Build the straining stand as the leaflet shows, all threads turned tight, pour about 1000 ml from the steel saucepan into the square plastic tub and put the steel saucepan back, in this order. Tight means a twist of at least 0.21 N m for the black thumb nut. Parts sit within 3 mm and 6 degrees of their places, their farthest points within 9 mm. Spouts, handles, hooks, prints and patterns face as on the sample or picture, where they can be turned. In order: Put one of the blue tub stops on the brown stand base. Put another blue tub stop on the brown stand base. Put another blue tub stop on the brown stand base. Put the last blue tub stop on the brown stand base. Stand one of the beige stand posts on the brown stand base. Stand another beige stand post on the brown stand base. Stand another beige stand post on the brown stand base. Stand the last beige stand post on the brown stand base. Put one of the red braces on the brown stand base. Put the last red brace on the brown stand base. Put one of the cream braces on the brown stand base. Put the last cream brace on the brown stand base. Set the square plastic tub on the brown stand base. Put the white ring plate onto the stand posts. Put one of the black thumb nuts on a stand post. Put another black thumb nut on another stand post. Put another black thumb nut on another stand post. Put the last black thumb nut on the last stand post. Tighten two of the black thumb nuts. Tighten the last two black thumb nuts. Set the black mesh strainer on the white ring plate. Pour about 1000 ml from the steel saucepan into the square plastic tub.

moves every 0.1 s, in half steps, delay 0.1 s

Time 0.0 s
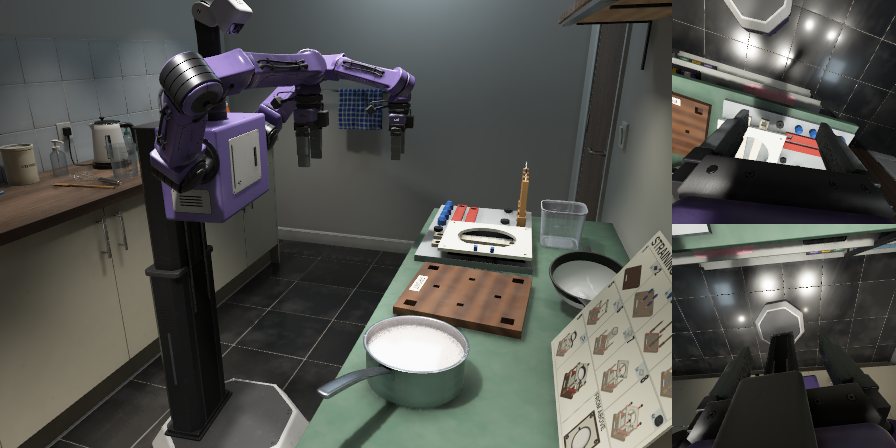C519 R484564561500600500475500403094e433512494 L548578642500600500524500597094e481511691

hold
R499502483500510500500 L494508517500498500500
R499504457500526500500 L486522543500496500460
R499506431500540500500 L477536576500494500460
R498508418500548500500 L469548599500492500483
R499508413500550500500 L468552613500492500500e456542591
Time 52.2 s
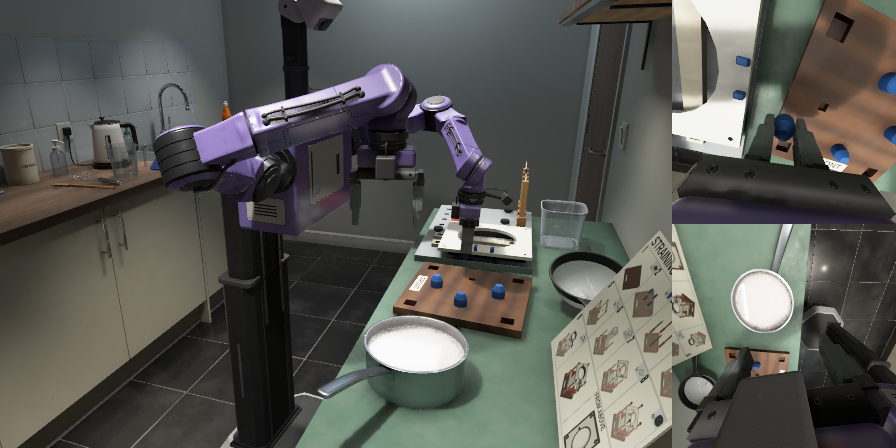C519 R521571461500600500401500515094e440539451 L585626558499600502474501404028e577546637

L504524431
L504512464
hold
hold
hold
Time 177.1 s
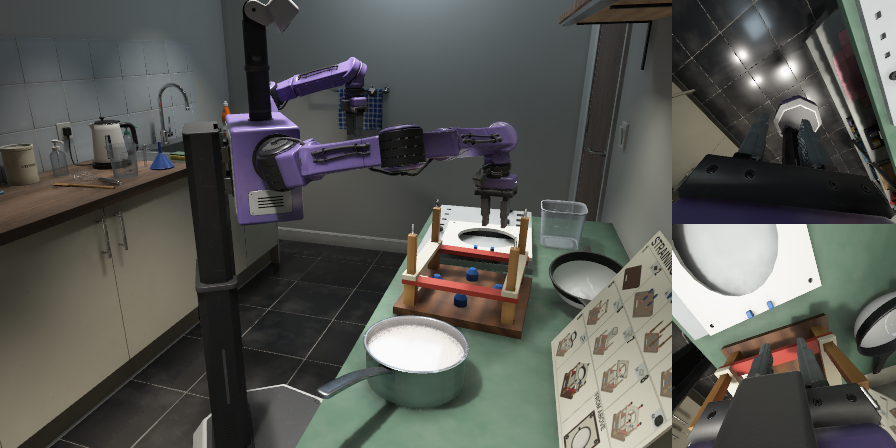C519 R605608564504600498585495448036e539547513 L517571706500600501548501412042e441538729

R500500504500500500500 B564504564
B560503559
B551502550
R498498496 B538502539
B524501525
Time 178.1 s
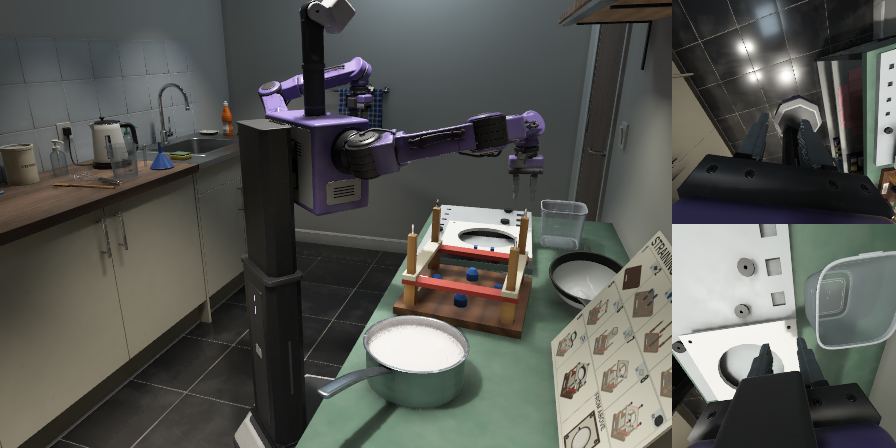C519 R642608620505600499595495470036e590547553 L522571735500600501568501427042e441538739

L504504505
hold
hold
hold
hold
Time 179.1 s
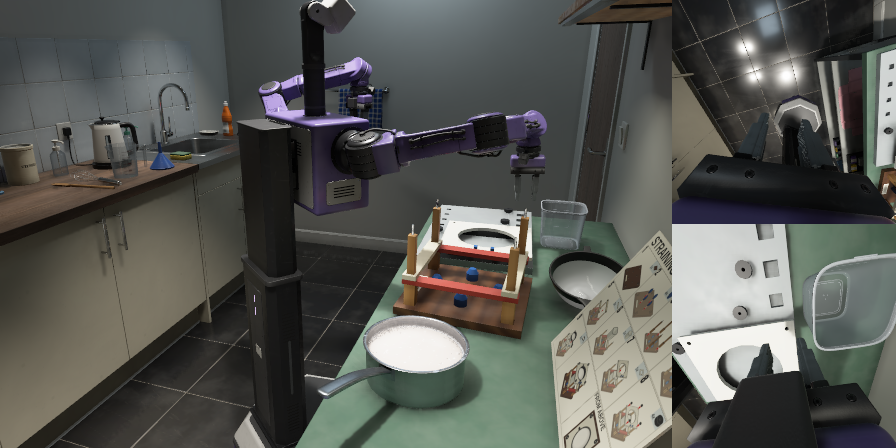C519 R644608620504600499595495470036e590547555 L522571735500600500568501427042e441538739

R574500522499506497500
R564500519499506497500
R541500510
R521500504
hold
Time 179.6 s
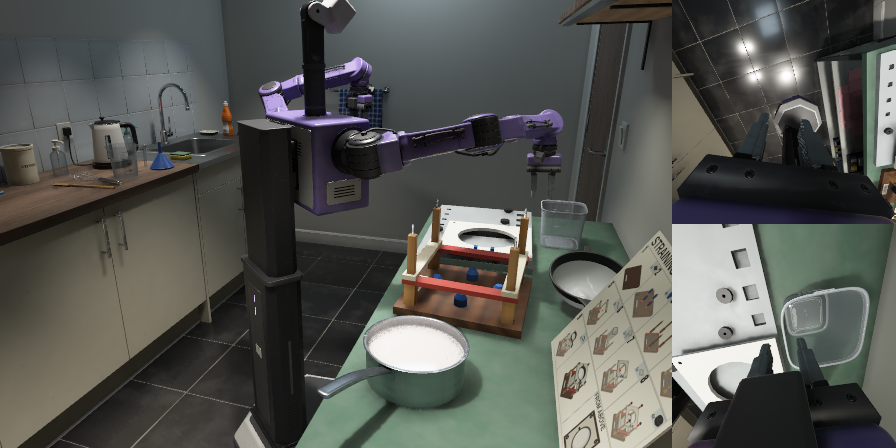C519 R658608625505600498594495466036e591550572 L522571735500600500568501427042e441538739

hold
hold
hold
R498518496500502500500
R495538492
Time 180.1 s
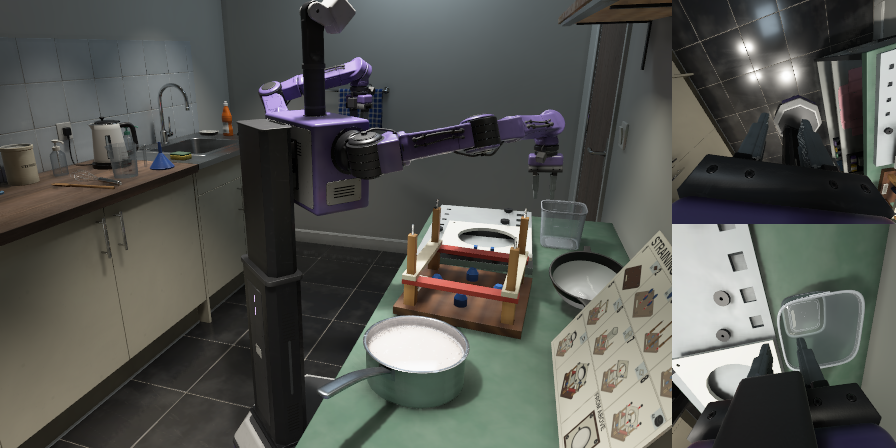C519 R659609625505600498594494465036e591550572 L522571735500600500568501427042e441538739

R497556491
R499560494501502498500
R499544497
hold
hold
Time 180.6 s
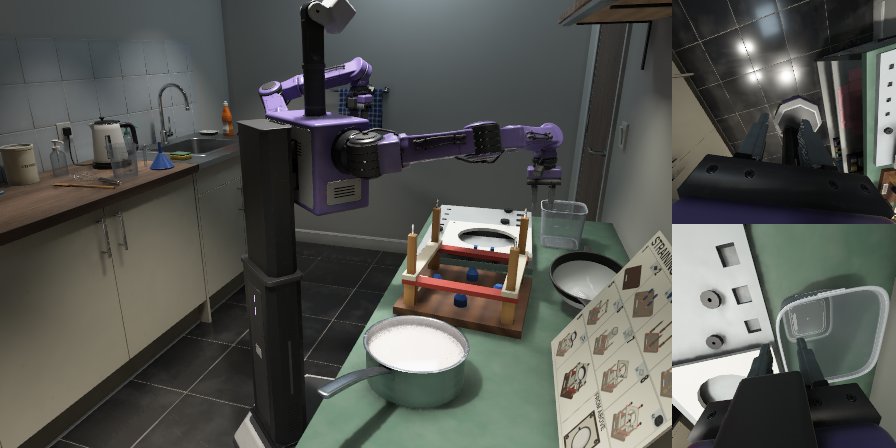C519 R658618623506600498593494464036e592554570 L522571735500600500568501427042e441538739

hold
hold
R500500500500500500495
hold
hold
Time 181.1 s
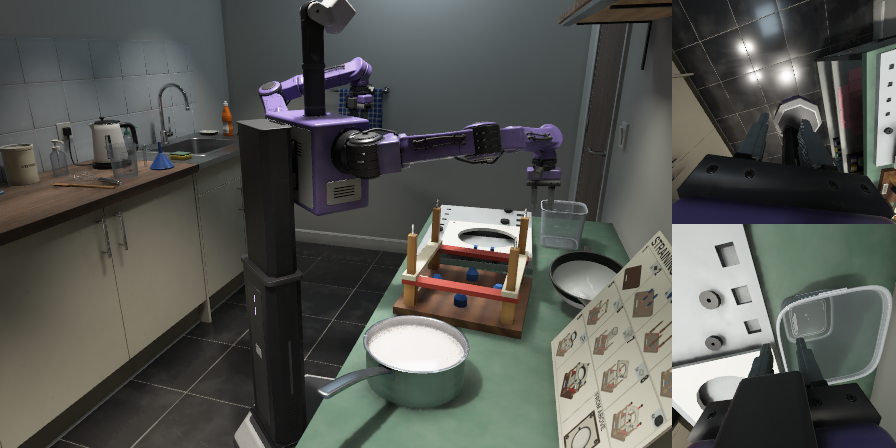C519 R658619623506600498593494464031e592555570 L522571735500600500568501427042e441538739

R500500500500500500495
hold
R500500500500500500495
hold
R500500500500500500495
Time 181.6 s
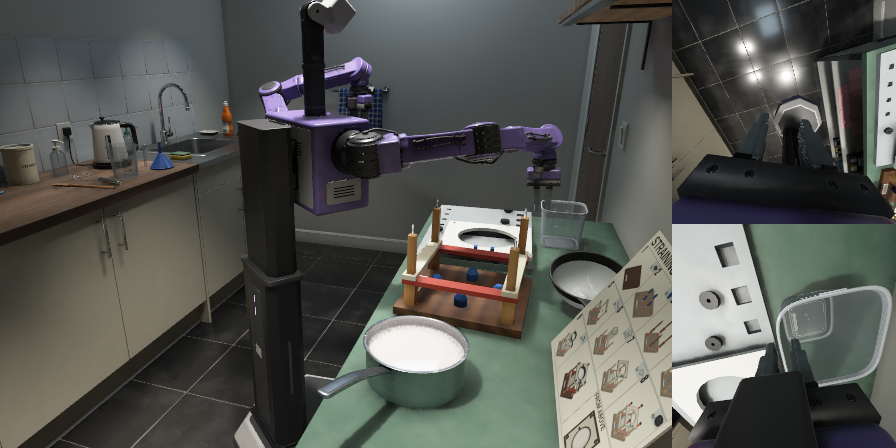C519 R658619623506600498593494464021e592555570 L522571735500600500568501427042e441538739

hold
R500500500500500500495
hold
R500500500500500500497
hold
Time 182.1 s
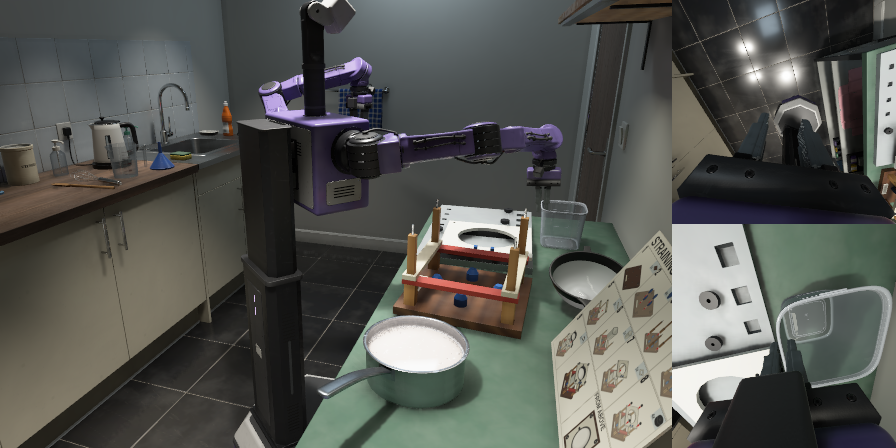C519 R658619623506600498593494464006e592555570 L522571735500600500568501427042e441538739

R500500500500500500497
hold
hold
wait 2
R498472499500498500505
R496446495500494500500
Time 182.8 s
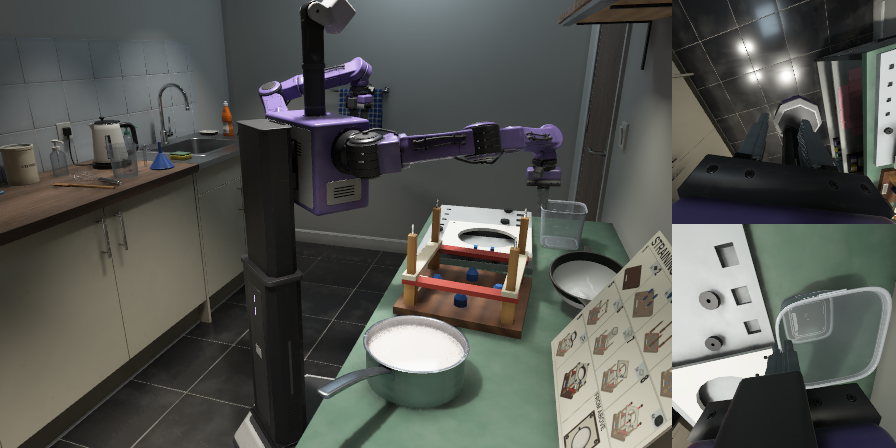C519 R658619623506600498593494464003e592555570 L522571735500600500568501427042e441538739

R489430481499484502500
R481436464499470502500
R470448450498460503500
R467460443498454503500
R466466442498452503500
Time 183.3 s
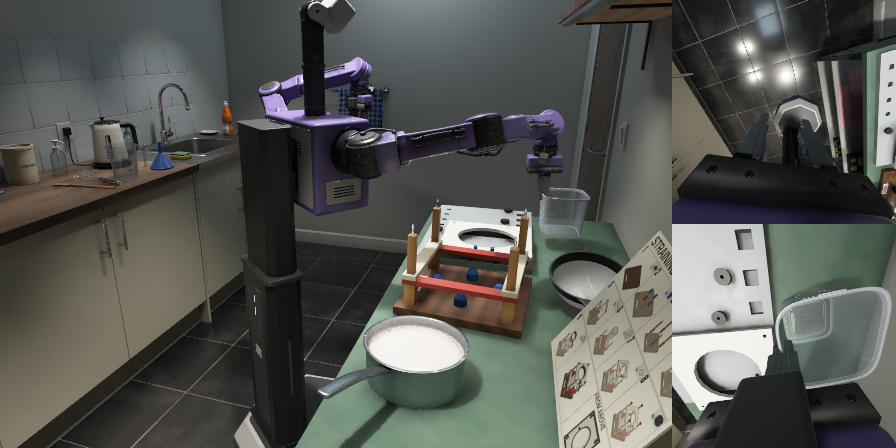C519 R655607618505600499598494480003e591548563 L522571735500600500568501427042e441538739

R466470442498450503500
R463472443499450502500
R460474444498452503500
R459476442499452502500
R459476442498452503500
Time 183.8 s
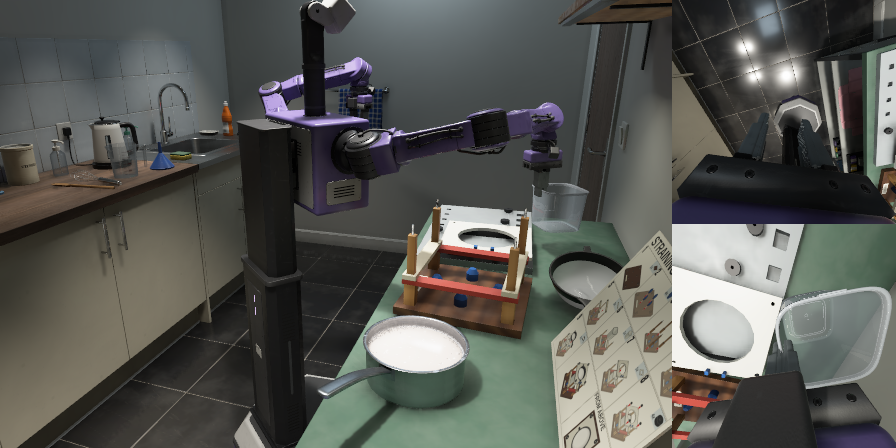C519 R648601606504600499599496515003e588544547 L522571735500600500568501427042e441538739

R459478442498450503500
R457480444498452503500
R456482446499452502500
R455484445499452502500
R455484445501450503500
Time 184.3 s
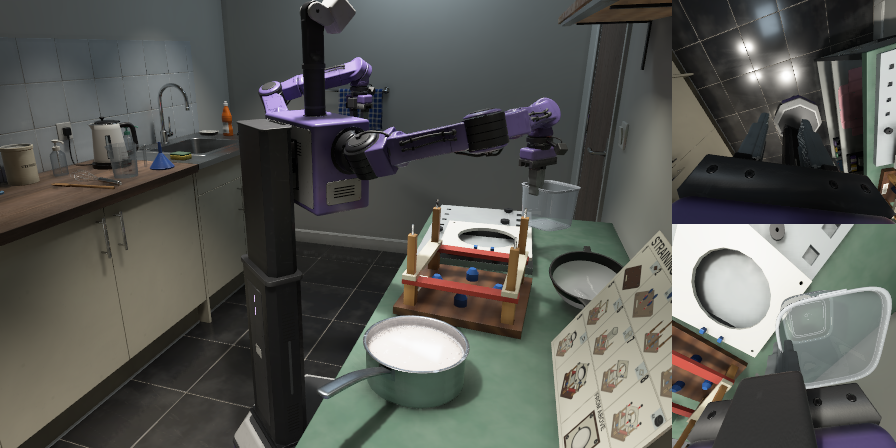C519 R639597595503600499588498548003e582542533 L522571735500600500568501427042e441538739

R454486442501450503500
R454486442500452504500
R454486442499452502500
R454486442499452502500
R453486444499452502500
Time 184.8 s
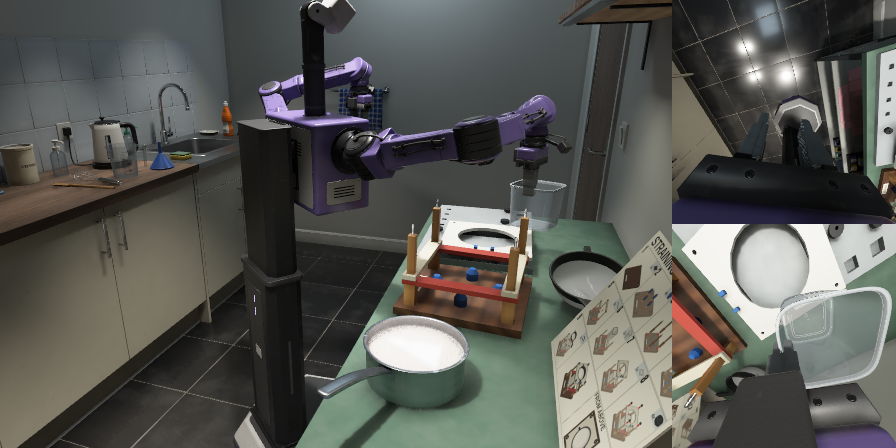C519 R631594584502600500569499573003e575545520 L522571735500600500568501427042e441538739

R453488444499452502500
R454488442499452502500
R454488442501452503500
R454488442501452503500
R454488442501452503500
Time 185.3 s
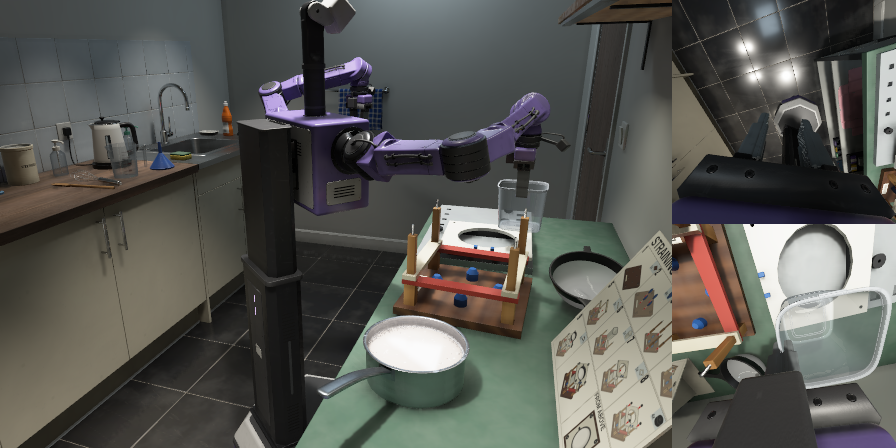C519 R621592572501600501540499592003e566552510 L522571735500600500568501427042e441538739

R454490442499450502500
R455490440499450502500
R455492440501452503500
R457490441501452503500
R457492441501452503500
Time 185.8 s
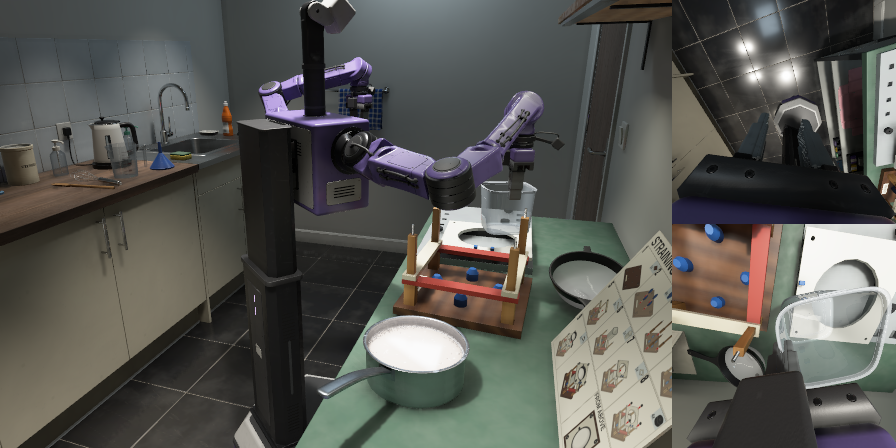C519 R611590559499600502502498600003e558564503 L522571735500600500568501427042e441538739

R458494440501452503500
R458496440501452503500e446516477
R459496438501452503500e438504474
R461498439500452500500e435494475
R463502438502452501500e432490476
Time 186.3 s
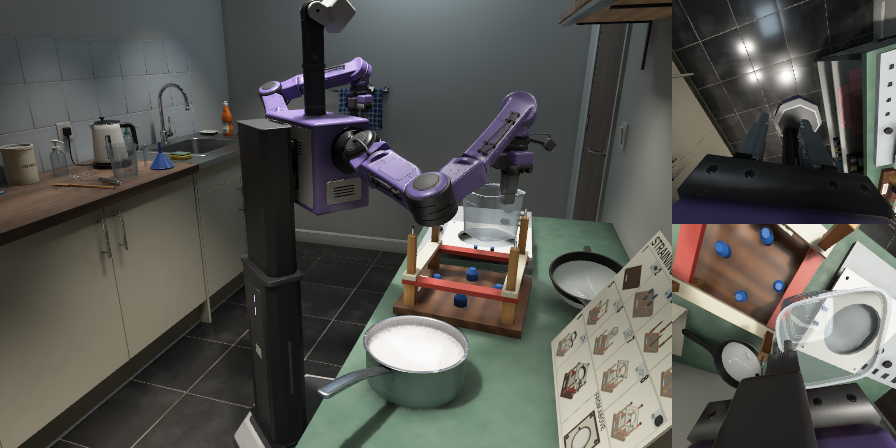C519 R603589547497600502468497595003e547571498 L522571735500600500568501427042e441538739

R465506440502452501500e431488477
R468508439502452501500e429484481
R471512441502452501500
R475518443502452501500
R475528446502450501500
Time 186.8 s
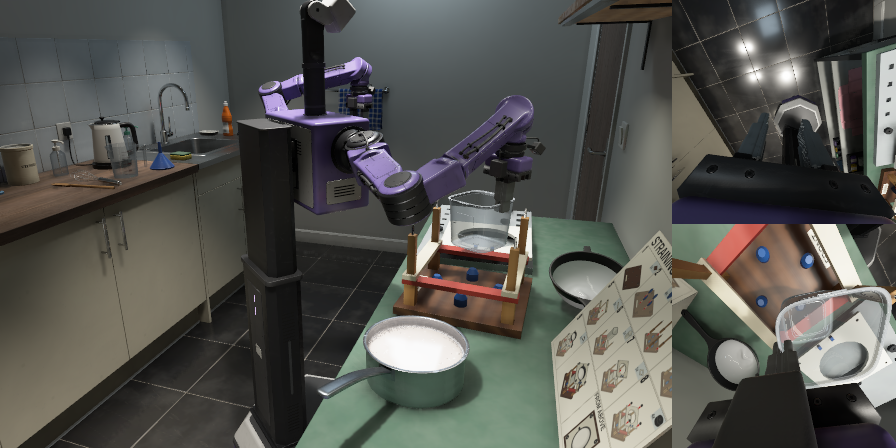C519 R596590534496600502437496578003e533569494 L522571735500600500568501427042e441538739

R479534448502450501500
R481542452502452501500
R484546454503452502500
R487546458503456502500
R491534470502468501500
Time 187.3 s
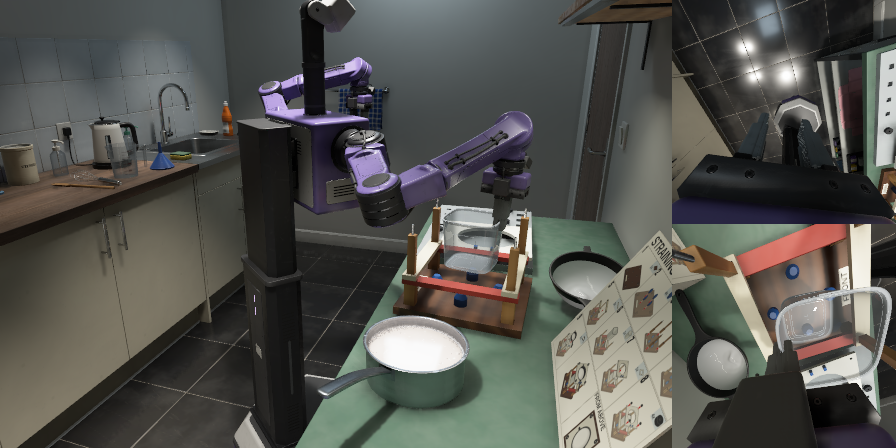C519 R592598524495600502414494552003e522569492 L522571735500600500568501427042e441538739

R494518484
hold
hold
hold
hold
R498512499
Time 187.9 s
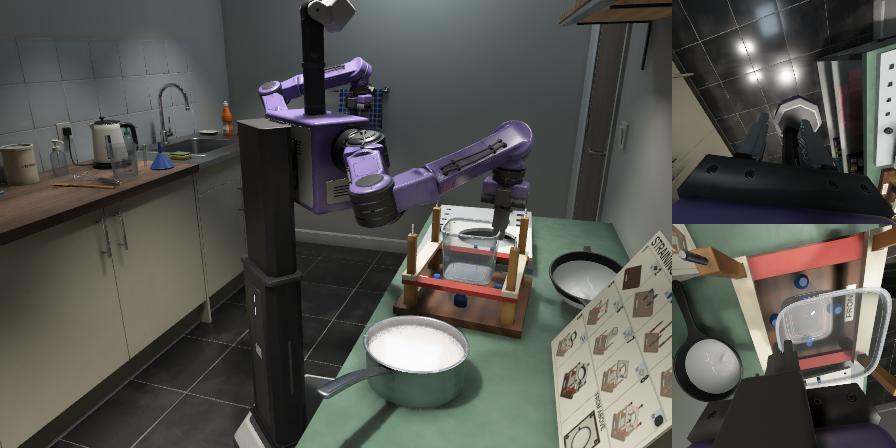C519 R591602521494600502409494542003e518569492 L522571735500600500568501427042e441538739

R494524498502502501500
R494536498
R496538500
R500540500
R500538500
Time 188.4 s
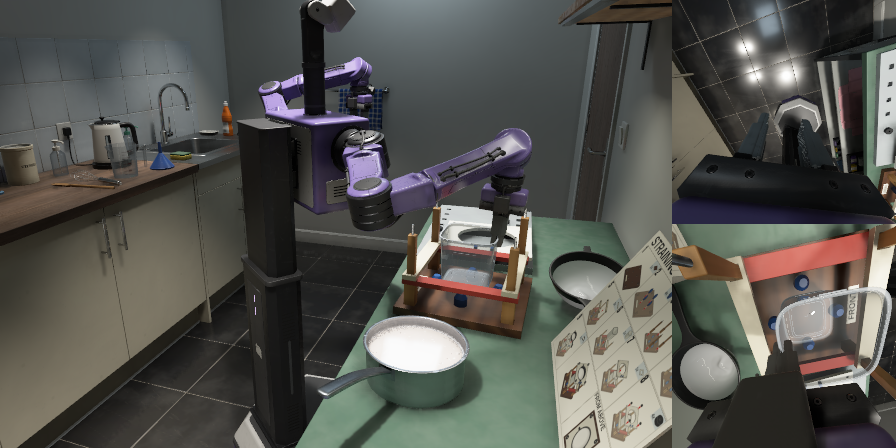C519 R590605521494600503410493543003e517572493 L522571735500600500568501427042e441538739

R500534500
R500526500
R500516500
hold
hold
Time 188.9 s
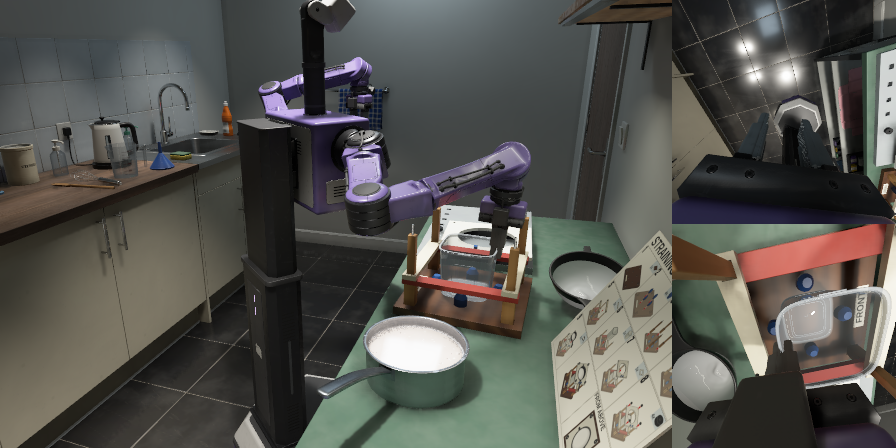C519 R590613521494600503410493543003e515574493 L522571735500600500568501427042e441538739

hold
R498500499
R499500497
hold
hold
hold
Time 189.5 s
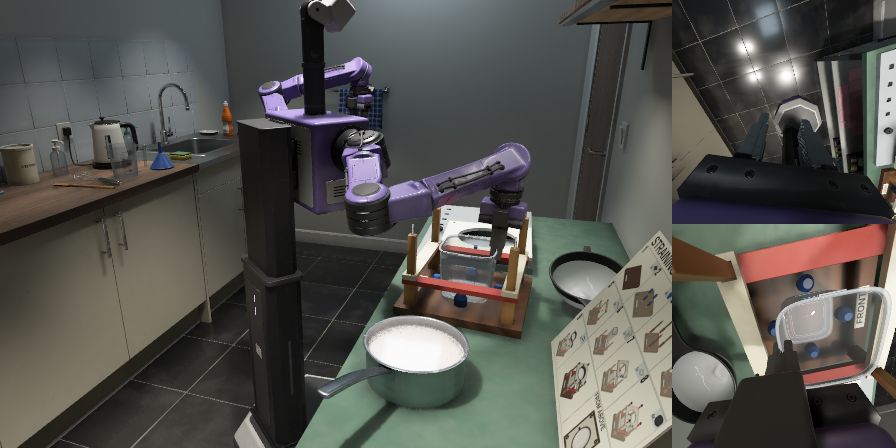C519 R590613521494600503410493543003e515574493 L522571735500600500568501427042e441538739

R500500500500500500527
hold
hold
hold
R500494500
R500472500
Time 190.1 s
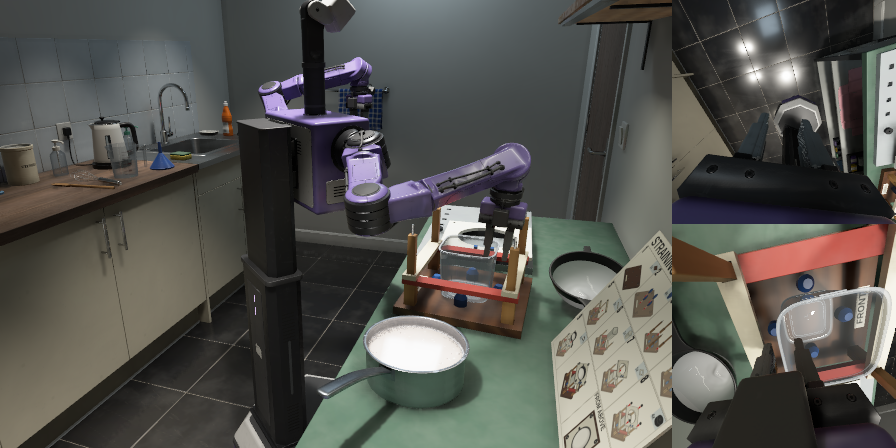C519 R590613521494600503410493543030e515574493 L522571735500600500568501427042e441538739

R501446503
R501436517
R503442540501498498500
R508466572
R516486601499496497530
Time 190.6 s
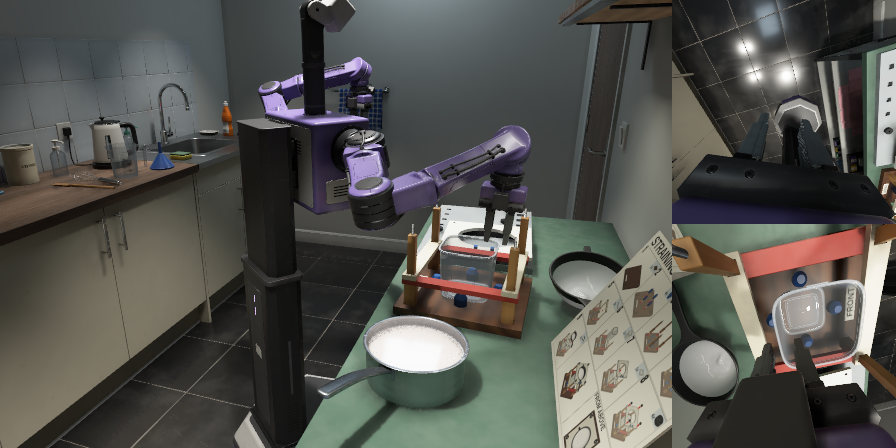C519 R590603524495600503410494543030e518571493 L522571735500600500568501427042e441538739

R523504619
R531514629499496497500
R542522627499496497500
R553528625499496497500
R567534614499496497500
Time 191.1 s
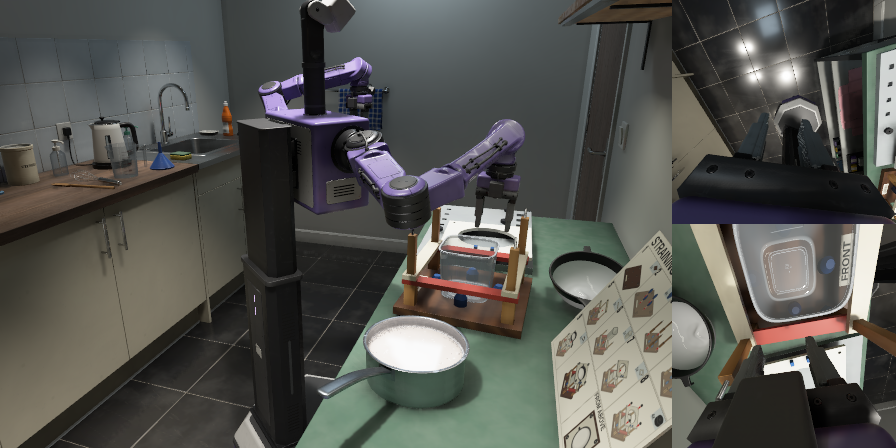C519 R596605548496600502409495540060e534571494 L522571735500600501568501427042e441538739

R577538609499496497500
R584542602500496496500
R588544600500496496500
R592544597e604446567
R594546594502496497500
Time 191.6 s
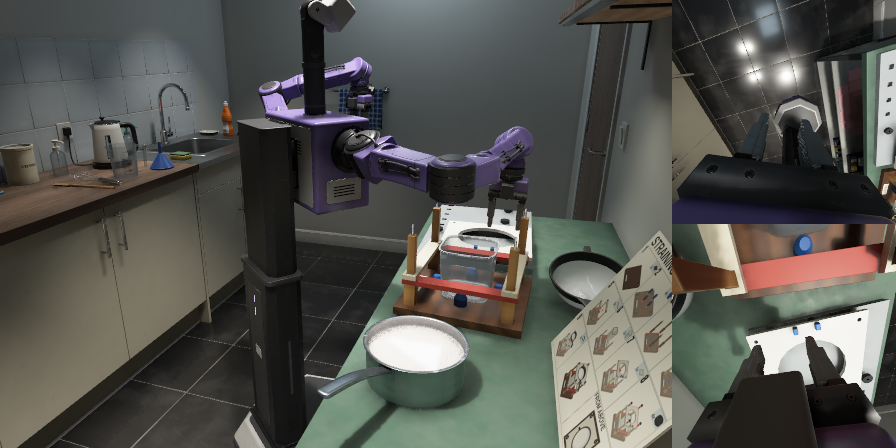C519 R612613570497600500407497537060e558562503 L522571735500600501568501427042e441538739

R595546592502496497500
R595546589500496496500
R586542581500496496500
R573536568
R547524545
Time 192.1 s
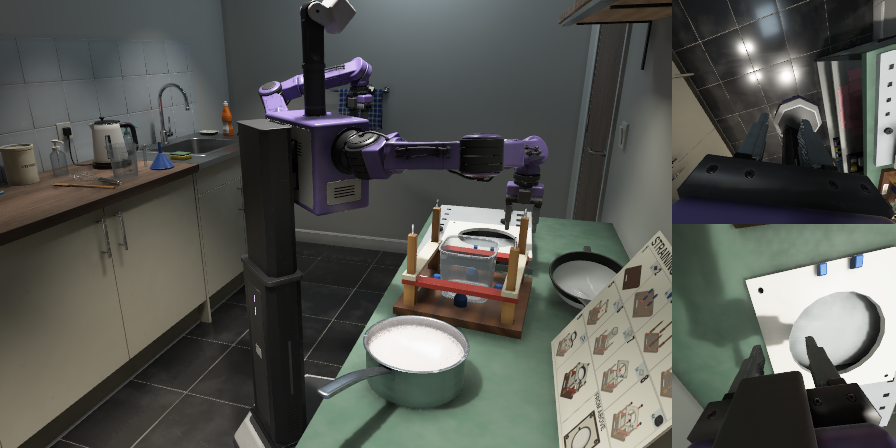C519 R630622588498600500406499535060e578554522 L522571735500600501568501427042e441538739

hold
hold
hold
hold
hold
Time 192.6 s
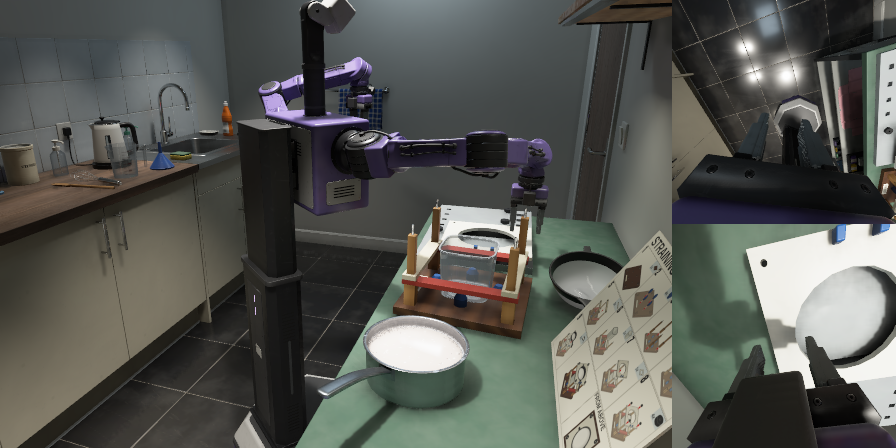C519 R634624592499600500406499535060e582553529 L522571735500600500568501427042e441538739

R502520501
R503540499
R503556499
R501556498
R500540500
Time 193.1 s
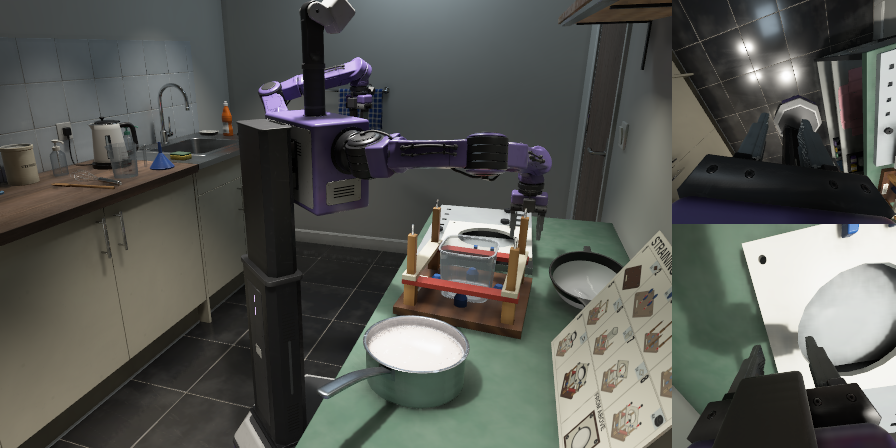C519 R635629592499600500406499535060e583555529 L522571735500600500568501427042e441538739

hold
R499506502499500497500
hold
hold
R501500498500500500460
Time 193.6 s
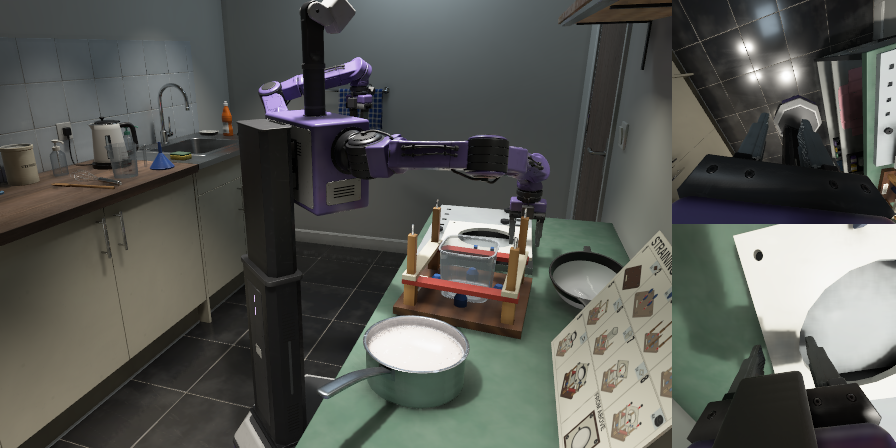C519 R635634593500600500406500535060e583556530 L522571735500600500568501427042e441538739

R501500498500500500460
R500500500500500500460
R500500500500500500490
R500500500500500500490
R500500500500500500490
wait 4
R500474500
R498446499
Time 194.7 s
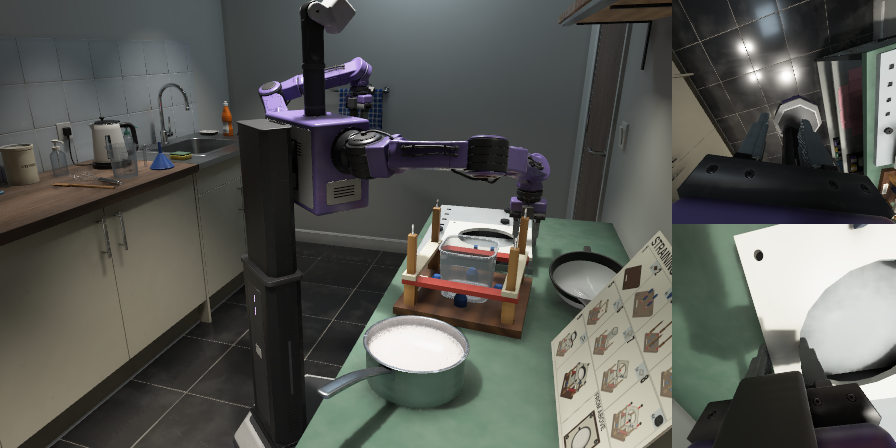C519 R635634592500600500406500535040e583556530 L522571735500600500568501427042e441538739

R494414494
R490392486
R482378472
R475370460501504503500
R470370450
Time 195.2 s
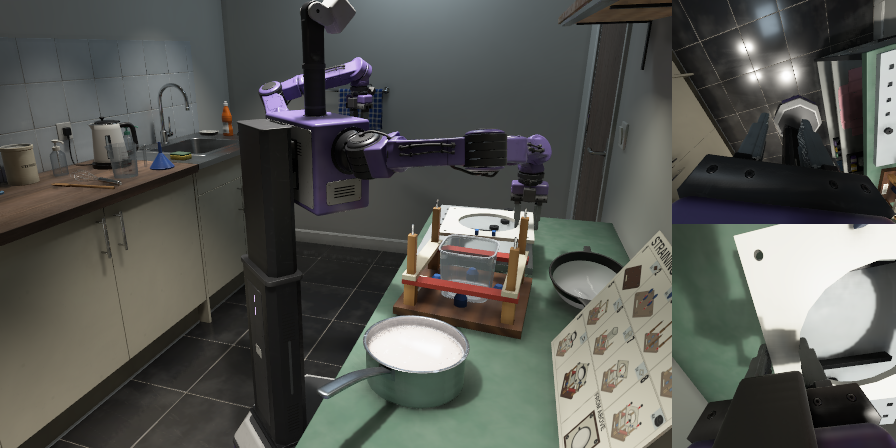C519 R634618590501600500406501534040e580551526 L522571735500600500568501427042e441538739

R466372445501506503500
R463376436
R458384428501506503500
R453400410
R447420397501506503500
